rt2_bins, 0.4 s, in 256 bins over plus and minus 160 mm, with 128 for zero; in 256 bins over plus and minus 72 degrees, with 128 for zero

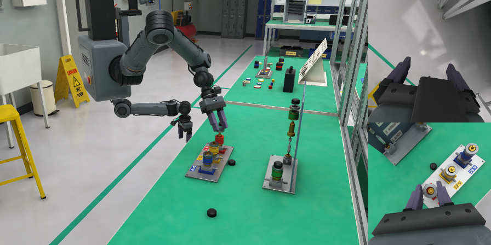R 306 -570 918, 6 -58 -81, -99 -11 0, 36. L 461 41 564, 0 0 -100, 0 -100 0, 94. Base. Camera -407 -1630 1468, 42 82 -39, 89 -46 0

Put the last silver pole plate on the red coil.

0 128 128 118 128 128 128 189 128 128 128 128 128 128 0 128 128 128
